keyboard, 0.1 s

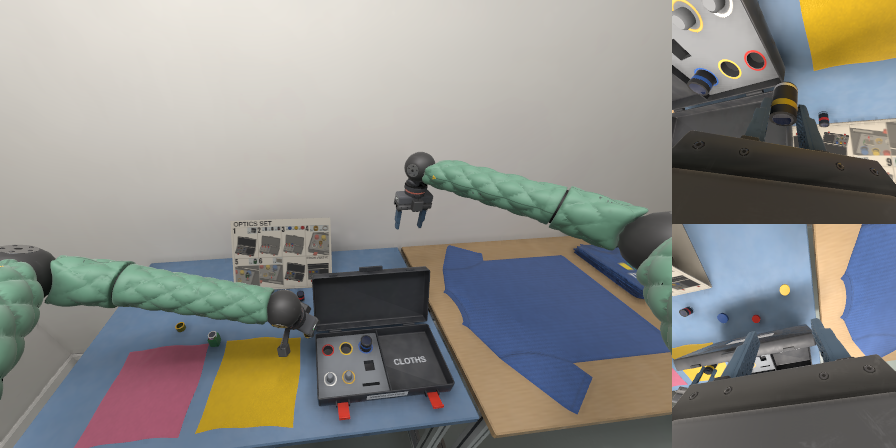R 251 482 719, 0 100 0, 100 0 10, 69. L -88 696 467, 19 91 37, -89 0 46, 33. Base. Camera 836, 0 56 83, 100 0 0

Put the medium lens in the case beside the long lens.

L> d11 f1 s2 q4 x11
